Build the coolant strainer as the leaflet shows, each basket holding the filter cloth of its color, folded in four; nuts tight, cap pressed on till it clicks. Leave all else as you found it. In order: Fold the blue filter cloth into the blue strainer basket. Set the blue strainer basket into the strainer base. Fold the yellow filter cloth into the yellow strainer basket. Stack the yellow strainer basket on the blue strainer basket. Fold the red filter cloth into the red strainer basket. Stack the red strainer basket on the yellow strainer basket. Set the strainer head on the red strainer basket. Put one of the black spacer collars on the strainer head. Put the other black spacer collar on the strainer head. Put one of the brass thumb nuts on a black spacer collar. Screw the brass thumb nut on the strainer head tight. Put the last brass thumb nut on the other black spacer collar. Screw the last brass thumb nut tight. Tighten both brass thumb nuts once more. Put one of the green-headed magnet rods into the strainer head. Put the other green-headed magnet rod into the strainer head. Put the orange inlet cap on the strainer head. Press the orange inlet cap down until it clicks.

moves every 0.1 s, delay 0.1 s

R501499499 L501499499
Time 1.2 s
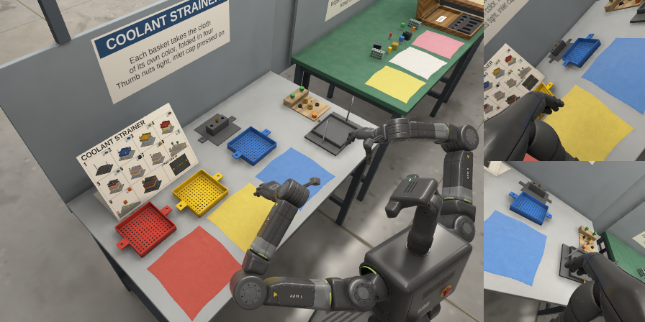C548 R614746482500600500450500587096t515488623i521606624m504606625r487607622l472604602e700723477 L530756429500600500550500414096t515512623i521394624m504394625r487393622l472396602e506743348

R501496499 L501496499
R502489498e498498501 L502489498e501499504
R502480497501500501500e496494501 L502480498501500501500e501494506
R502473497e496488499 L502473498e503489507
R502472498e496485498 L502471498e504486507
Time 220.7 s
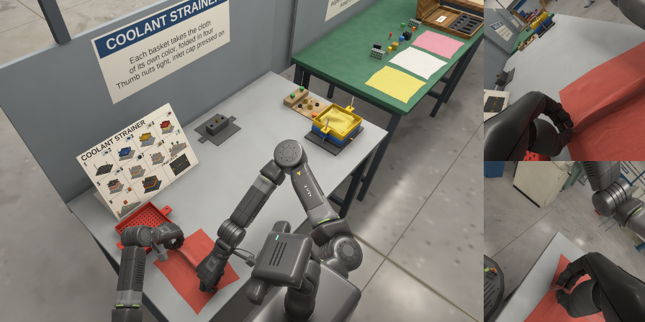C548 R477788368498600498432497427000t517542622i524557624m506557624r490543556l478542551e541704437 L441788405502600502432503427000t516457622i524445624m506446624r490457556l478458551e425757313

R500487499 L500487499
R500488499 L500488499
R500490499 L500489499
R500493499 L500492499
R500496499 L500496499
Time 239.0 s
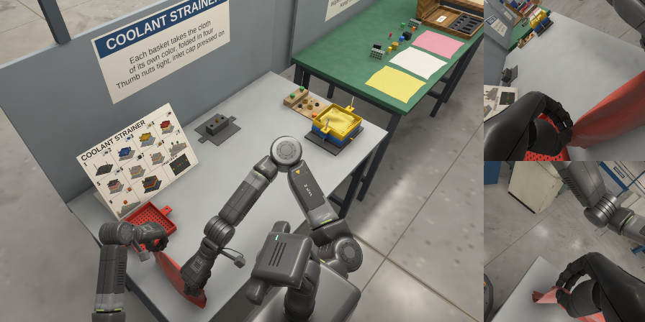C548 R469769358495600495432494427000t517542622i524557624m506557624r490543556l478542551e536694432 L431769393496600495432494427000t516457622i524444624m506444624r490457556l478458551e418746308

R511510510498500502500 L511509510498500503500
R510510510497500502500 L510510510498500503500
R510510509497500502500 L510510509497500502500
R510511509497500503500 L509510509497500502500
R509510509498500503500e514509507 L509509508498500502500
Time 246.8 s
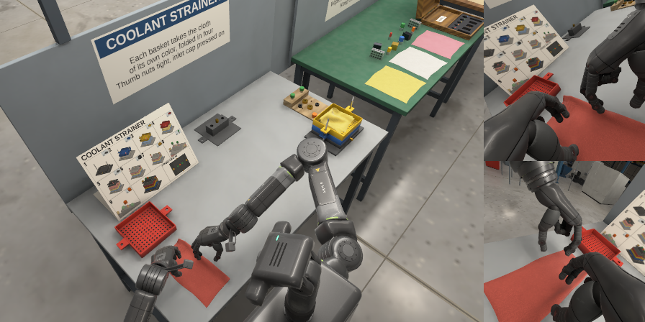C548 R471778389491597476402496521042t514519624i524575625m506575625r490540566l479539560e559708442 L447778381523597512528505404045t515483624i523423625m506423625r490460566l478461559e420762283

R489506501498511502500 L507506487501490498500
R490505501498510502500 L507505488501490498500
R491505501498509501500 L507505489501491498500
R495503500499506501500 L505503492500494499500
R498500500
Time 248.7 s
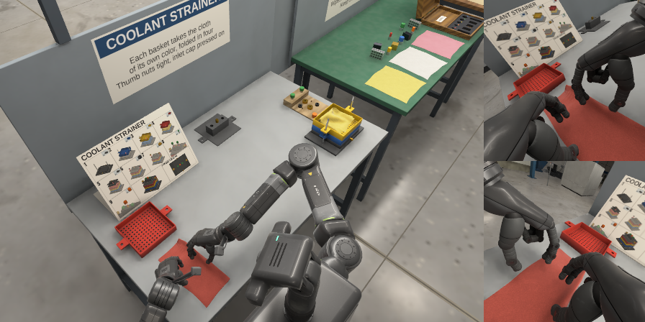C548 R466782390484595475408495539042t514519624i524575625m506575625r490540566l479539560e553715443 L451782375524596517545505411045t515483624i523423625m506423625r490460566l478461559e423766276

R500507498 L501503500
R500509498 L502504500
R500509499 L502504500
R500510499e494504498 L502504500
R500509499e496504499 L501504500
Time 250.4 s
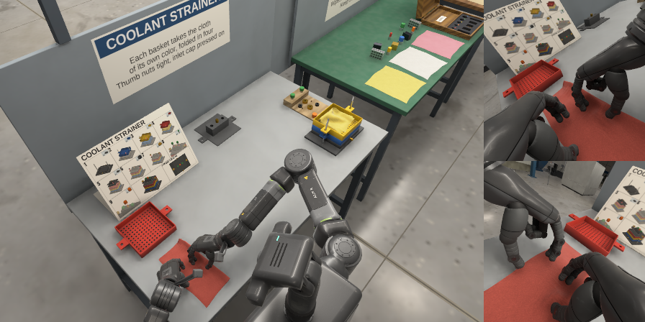C548 R465791389484595475408495539035t516523624i524572625m506573625r490540565l479539559e551721442 L451786375524596517545505411045t515483624i523423625m506423625r490460566l478461559e424768275

Rt500504500i500497500m500496500r500500497l501501498
Rt499497501l501501498
R502501499500501499500t499496501m500500502r500500497l500500498
Rt500496501r500500499
Rt500494502i500502501m500502502r500500501l501500501
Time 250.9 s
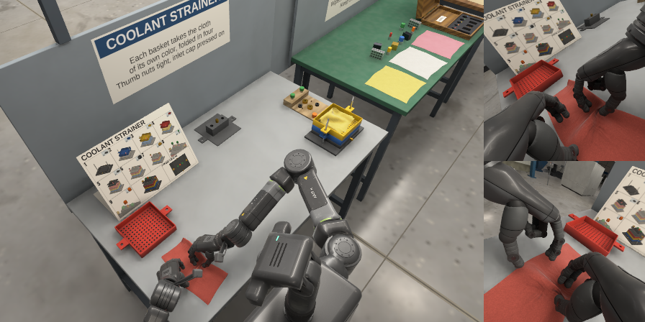C548 R465791389484595475408494539019t516532623i523566625m507567623r490540561l479540555e551722442 L451786375524596517545505411045t515483624i523423625m506423625r490460566l478461559e424768275

Rt500492502i500505501m500504502r500500502l500500502
Rt499492501m500505501r500501504
Rt499492501m500505502r500501504l500500502
Rt498492501m500505502
Rt498493501m500505502r500500502l500500502
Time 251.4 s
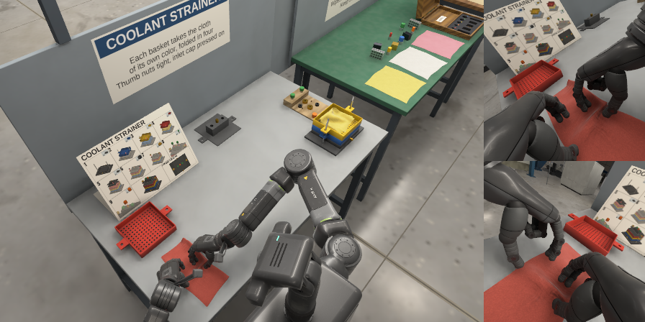C548 R465791389484596475408495539028t516526624i523570626m507569624r490540564l479540557e551721442 L451786375524596517545505411045t515483624i523423625m506423625r490460566l478461559e424768275

Rt498493501l500500502
R501503500t498496500i500499500m499502501
Rt498497500m499501501
Rt499500500l500499501
Rt500508499i500496499m500498499r500500499l500499500
Rt501515497i500494498m500495498r500500497l500500497
Rt501518496i499492498m500493498l501501497
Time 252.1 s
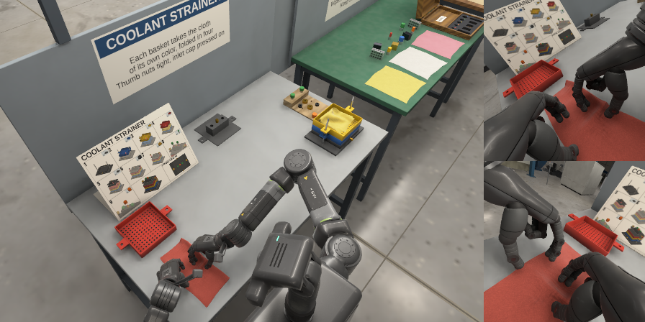C548 R465791389484596475408495539031t515523624i523569625m506570625r490540566l478539560e551721442 L451786375524596517545505411045t515483624i523423625m506423625r490460566l478461559e424768275

Rt501514496i499494499m500493499r500500497
Ri500495500m500495500r500500497l501501498
Rt500502500l500500498
Rt499497501i501500500m500500501r500500497l500500498
Rt499496502r500500497l500500498
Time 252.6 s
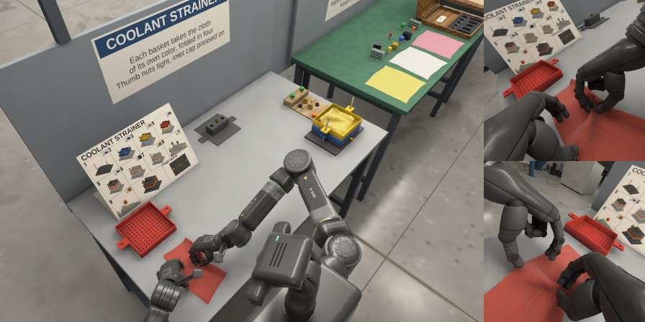C548 R465791389484596475408495539005t517541621i523560624m506562622r490540561l479540555e551722442 L451786375524596517545505411045t515483624i523423625m506423625r490460566l478461559e424768275

Rt499495502i500501501m500501502l500501498
Ri500501501r500501498l500501498
hold
Rt499498501r499502500l500500501
Rr499501501
Rt499496501i500501500r500500502l500500502
Ri500502501m500503502r500498508l501498506
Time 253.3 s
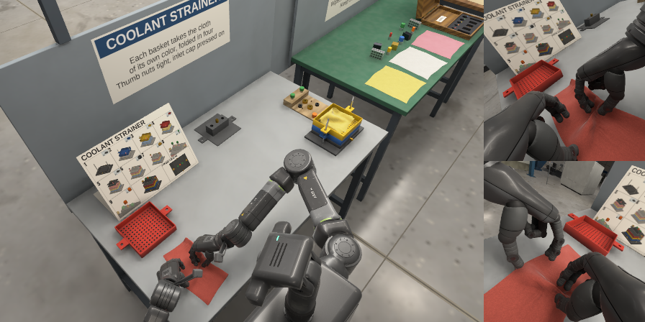C548 R465791389484596475408495539011t516535623i523561625m506562623r490542559l478541554e551721442 L451786375524596517545505411045t515483624i523423625m506423625r490460566l478461559e424768275

Rt500503500i500499500m500501501r500499506l501498505
Rt501510498i499495499m500498500r500500501l501499501
Rt501514496i499492498m500495499r500500497
Rt501512496i499493498r500500497
Rt501508497m500496500r500500497l501500498
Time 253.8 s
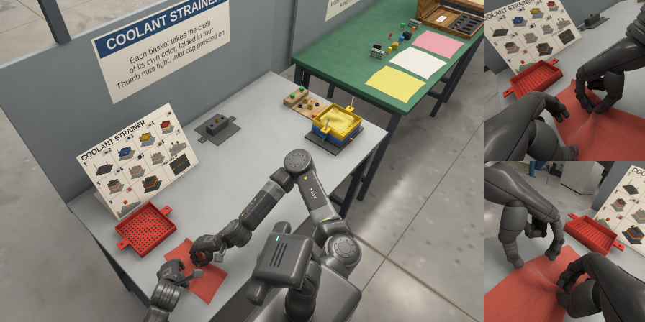C548 R465791389484596475408495539001t516542622i523558624m506559623r490540562l479539557e551722442 L451786375524596517545505411045t515483624i523423625m506423625r490460566l478461559e424768275

Ri500495498l501501498
Rt500508497m499496499r500500497l500500498
R501501499r500501497l500500498
R501500499l500500498
R501498499r500501498l500501498
R502496499r500501498
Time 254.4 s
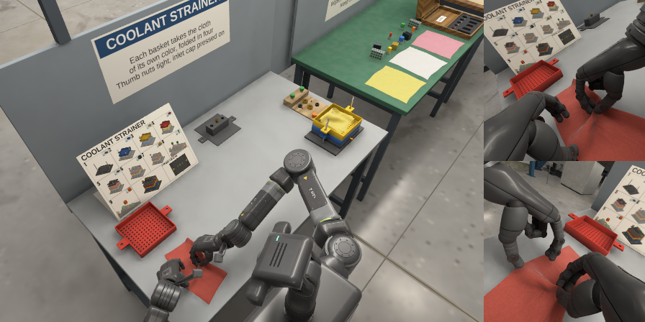C548 R465791389484596475408495539000t516543622i524558624m506558623r490541558l479540553e551721442 L451786375524596517545505411045t515483624i523423625m506423625r490460566l478461559e424768275

R501495500t500509497l500501499
R501494500i499494499r499501499l500501499
R501494500r499501499
R501495499m500496499
Rt500510496i499493498
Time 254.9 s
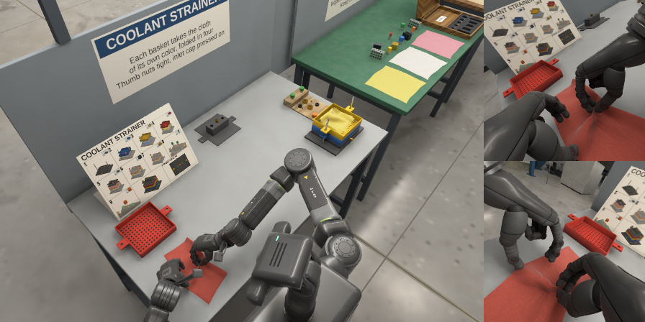C548 R465789389484596475408495540000t516543622i524557625m506558623r490542556l478541551e551720442 L451786375524596517545505411045t515483624i523423625m506423625r490460566l478461559e424768275

R500498499m500495499r500501500
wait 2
R501499500t501511496i498493497
hold
L502500500
L504502501
Rm500495498 L505504501
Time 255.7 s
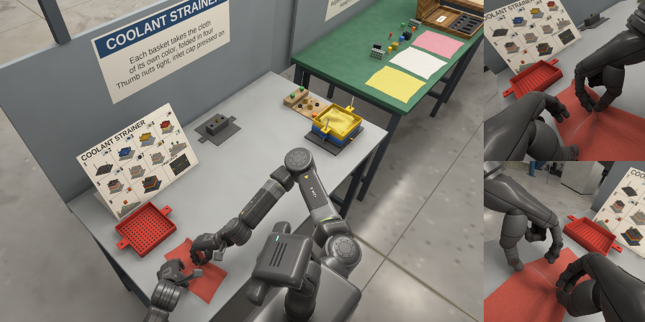C548 R465789389484596475408495539000t516542622i523557625m506557624r490543556l478542551e551720442 L451787376524596517545505411045t515483624i523423625m506423625r490460566l478461559e424768275

L504504501
L503505501
L503505501
L502506500
L501505500
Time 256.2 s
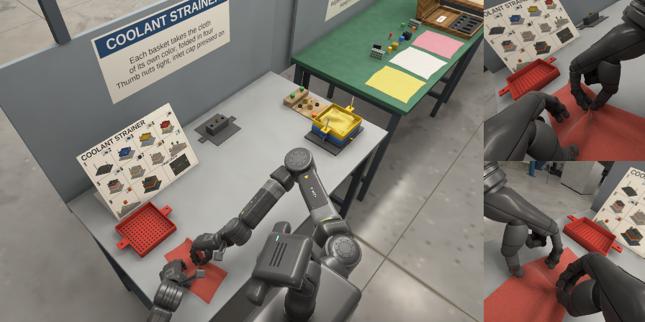C548 R465789389484596475408495540000t516542623i523557625m506557624r490543556l478542551e551720442 L453789376524596517545505411045t515483624i523423625m506423625r490460566l478461559e425770276

L501505499
L501504499
L501503499
hold
Lt499499500i500502500m500502500
L501503500t500494500i500503500m500503500
Lt500487498i500506499m500506499r500500497l501499498
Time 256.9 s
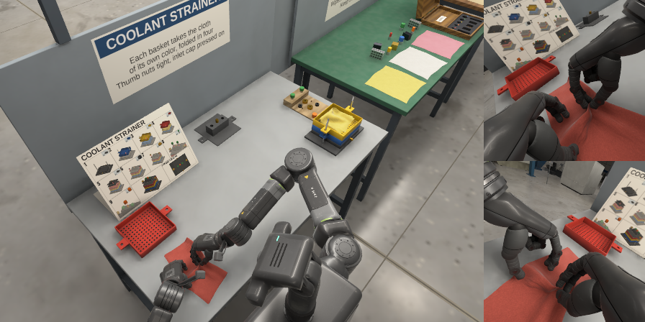C548 R465789389484596475408495540000t516542623i523557625m506557624r490543556l478542551e551720442 L453791376524596517545505411044t516482624i523423625m506423625r490460566l478461559e426770275

Lt500483497i499508499m500507498
Lt500485497i499508499m500507498r500500497l501499497
Lt500493499m500505500r500500497l501500497
Lt500500501i500502500
Lt499504502r500500497l500500498
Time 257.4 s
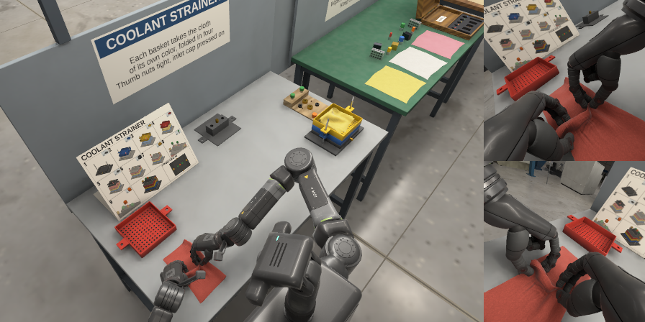C548 R465789389484596475408495540000t516542623i523557625m506557624r490543556l478542551e551720442 L453791377524596517545505411017t516465621i523433624m506432623r490460562l479460556e426771275

Lm500500501r500500499
Lt499506502i501498501m500498502r500500502l500500501
Lt499510502i501496501m500496502r500500504l500500503
Lt499510502i501496501r500500504l500500503
Lt499511501i500497500m500495501r500499503l500500503
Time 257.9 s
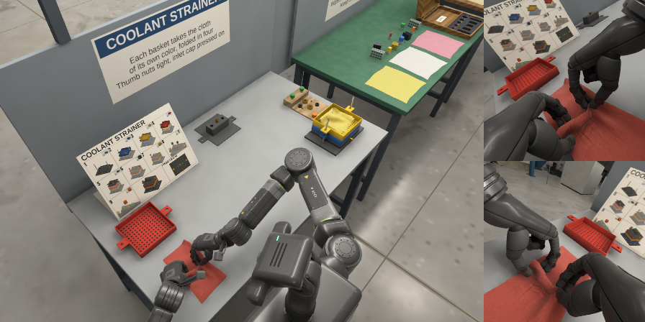C548 R465789389484596475408495540000t516542623i523557625m506557624r490543556l478542551e551720442 L453791376524595518545505411024t516470624i524431625m507432624r490460563l479460557e426771275

Lt498510501r500500502
Lt498509501m500496501r500500502
Lt498508500l500501501
Lt499499500i500501500m499500500
Lt499490498i500504499m500504499r500500498l500500499
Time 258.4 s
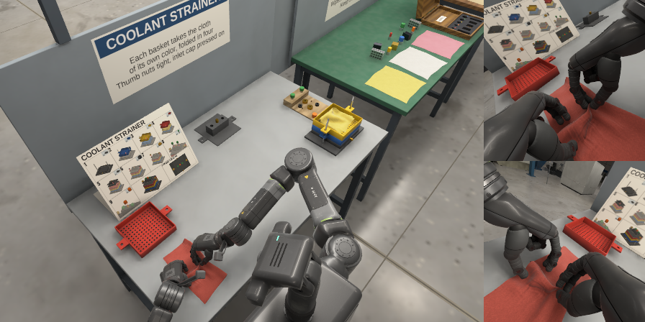C548 R465789389484596475408495540000t516542623i523557625m506557624r490543556l478542551e551720442 L453791377524595517545505411034t516478624i523429625m507428625r490460566l478461559e426770275

Lt500483497i499507499m500507498r500500497l501500497
Lt500483496i499507498m500508498
Li500506499r500500497l501499497
Lt500493498i500505499m499504499r500500497
Lt500497500i500503500m500503500l501499498
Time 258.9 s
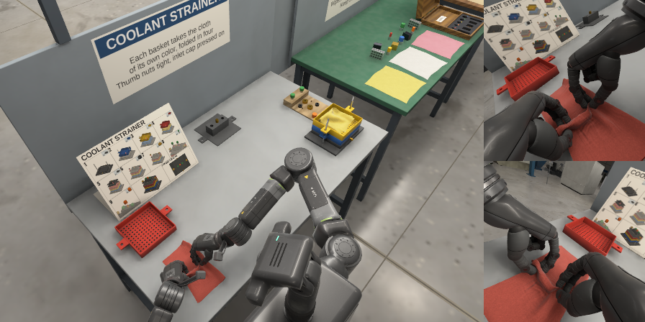C548 R465789389484596475408495540000t516542623i523557625m506557624r490543556l478542551e551720442 L453791376524596517545505411009t516460621i523437624m506436622r490460563l479461556e426771275

Lt500502501i500501500m500501501r500500497l500500498
Lt500504502i500499501m500500502l500500498
Lt499505502m500499502r500500497l500500498
Lt499505502m500498502r499499498l500499499
Lr499498499
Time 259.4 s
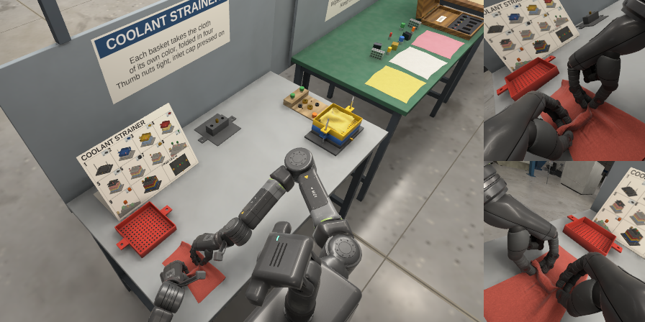C548 R465789389484596475408495540000t516542623i523557625m506557624r490543556l478542551e551720442 L453791376524596518545505411010t516462622i523437624m506438623r491460559l479460553e426771275

Lr499499501l500500501
Lr500500501
Lt500503501r500500502l500500502
Lt499504502i501499501m500498502r500501507l500501506
Lt500503501m500497502
Lt500495499i500502500m500501501r500500503l501501503
Lt501488496i499507498m500505499r500499497l501500498
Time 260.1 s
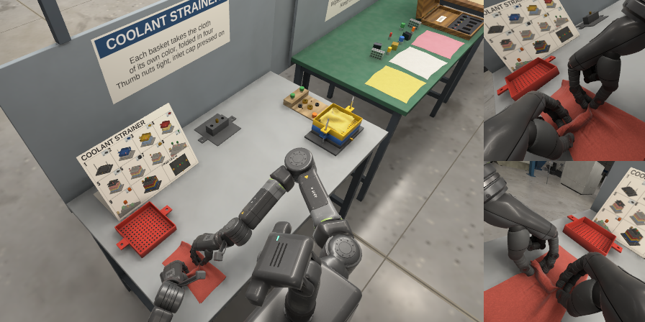C548 R465789389484596475408495540000t516542623i523557625m506557624r490543556l478542551e551720442 L453791376524596518545505411013t516465623i524436625m506438624r490460565l478461559e426771275

Lt501486495i499508497m500506498r500500497
Li499506498r500500497
Lr500500497l501499498
Ll501499498
Lr500500497l500500498
Lr500499497l500500498
Ll500500498
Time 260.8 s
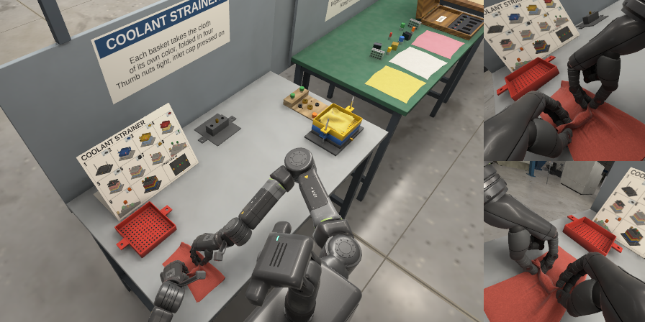C548 R465789389484596475408495540000t516542623i523557625m506557624r490543556l478542551e551720442 L453791376524596518545505411002t516458621i523441624m506441623r490459559l479460554e426771275

Lr500499498l500499498
Lr500499498l500499498
hold
R501497500 L501500499r499499499l500499499
R501493500 L501496499500500500500
R501489500500500501500 L501491499
R501487499 L500487499r500499500
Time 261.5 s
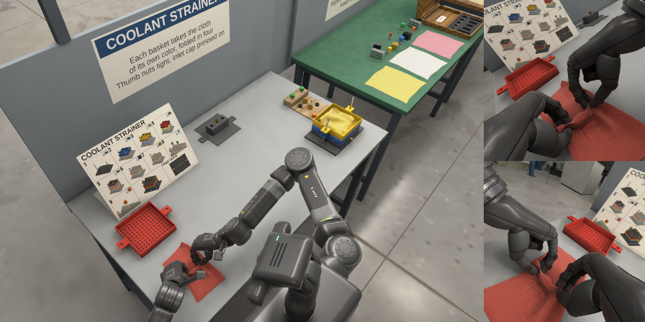C548 R465788389484596475408495539000t516542623i523557625m506557624r490543556l478542551e551719442 L453791376524596517545505411002t516458621i523441624m506441623r490458556l478458551e426771275

R501487499 L500485499501500501500t500492498
R501486499501500501500e500487499 L500485499
R501486500e501488499 L500485499i500505499m499504499
R501484500 L500484499501500500500t500492497m499505499
R501483500 L501482499i499506498
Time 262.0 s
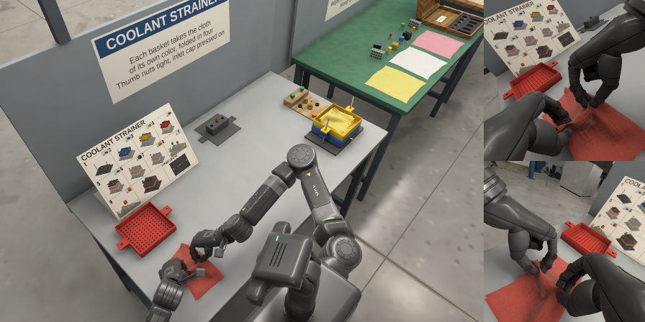C548 R465782389483595476408493539000t516542623i523557625m506556624r490543556l478542551e552715442 L453785376523596518545506411002t516457622i523440624m506440624r490457556l478458551e424769277

R500481499 L500481499t500491496i499506498m500506498e493490505
R500480499 L499480500e493489507
R499479500 L499479500e493489508
R499479500 L499478500
R498480500t501512495 L499479500
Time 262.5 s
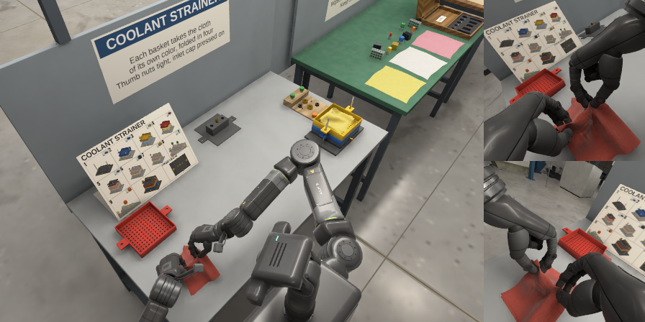C548 R465773389483595476408493539000t516542623i523557625m506556624r490543556l478542551e554708442 L452776376523595519545507411001t516457622i523441624m506441624r490457556l478458551e421764280

R498481500 L498480500
R497483501 L498482501
R497485501e500489497 L497483501
R495486503e500489497 L495485503
R493487504e499489497 L493487504
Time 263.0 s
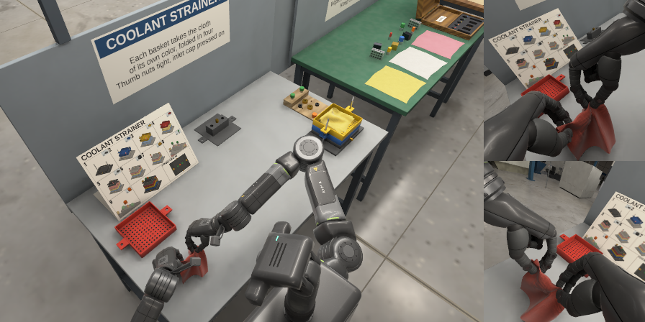C548 R463764390483595476408493539000t516542623i523557625m506556624r490543556l478542551e554703441 L451766377523595519545507411001t516457622i523441624m506441624r490457556l478458551e419760283

R491489506 L491489506
R490490506 L490489506
R490491507500500501500 L489491507
R489492507 L489491507
R489493507 L489492507
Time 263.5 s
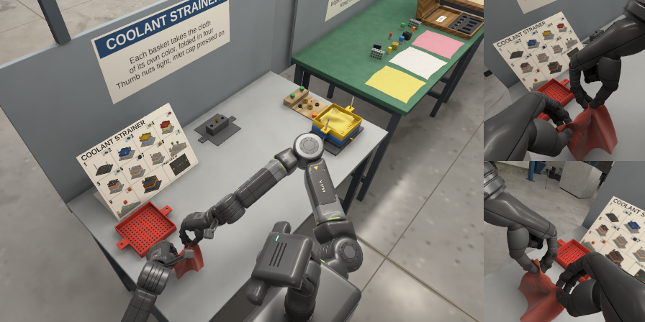C548 R458759393483595476408493539000t516542623i523557625m506556624r490543556l478542551e553699439 L446761380523595519545507411001t516457622i523441624m506441624r490457556l478458551e418757286

R489493507 L489493507
R490494507 L489494507
R492495506 L492495506
R496497504 L496497504
R499498501
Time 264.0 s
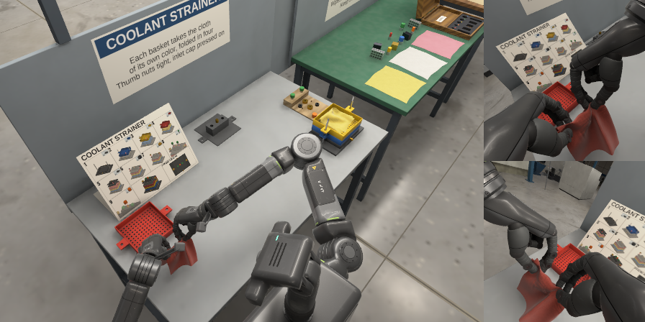C548 R453757396482595476408493539000t516542623i523557625m506556624r490543556l478542551e551699439 L440759383523595519545507411001t516457622i523441624m506441624r490457556l478458551e417755288

hold
hold
Ri499493498
L500499499
hold
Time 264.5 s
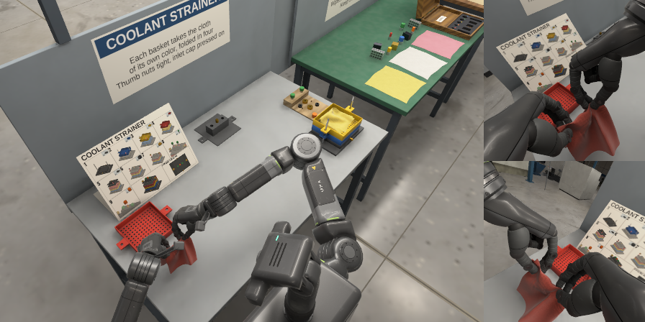C548 R452757397482595476408493539000t516542623i523557625m506556624r490543556l478542551e551699439 L440758384523595519545507411001t516458622i523441624m506441624r490457556l478458551e417755289

hold
hold
hold
hold
hold
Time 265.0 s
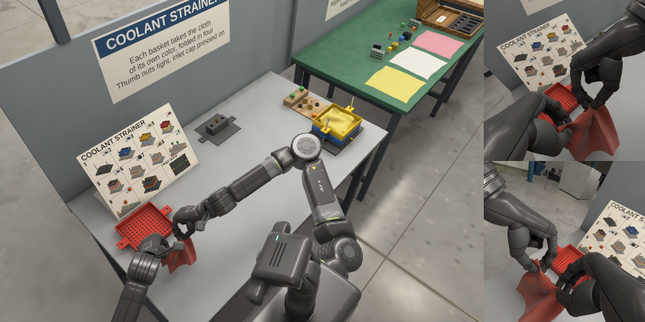C548 R452757397482595476408493539000t516542623i523557625m506556624r490543556l478542551e551699439 L440758384523595519545507411001t516457622i523441624m506441624r490457556l478458551e417755289

hold
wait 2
R498502502 L499501502
R496504504 L496504504
R495506506 L494505505
R495505505 L494505505
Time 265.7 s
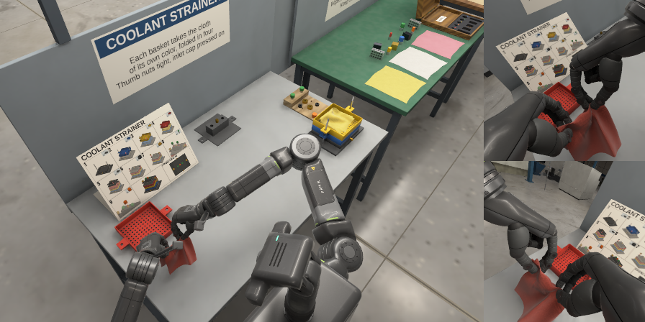C548 R451758398482595476408493539000t516542623i523557625m506556624r490543556l478542551e550699439 L439759385523595519545507411001t516457622i523441624m506441624r490457556l478458551e417755289

R494505505e494500498 L494505505
R494504505 L494505505
R494504506 L494504505
R494505507 L494504506
R493505507 L493504506
